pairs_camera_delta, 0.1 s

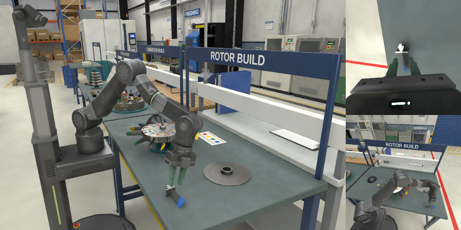R 10 254 963, -20 96 18, 86 8 50, 30. Base. Camera 593, -3 -96 -29

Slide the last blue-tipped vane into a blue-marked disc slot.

position x=-1 y=+6 z=+2 rotation rx=+0.0 ry=+0.0 rz=-0.1 | base forward=+0 left=+0 turn_left=+0.0
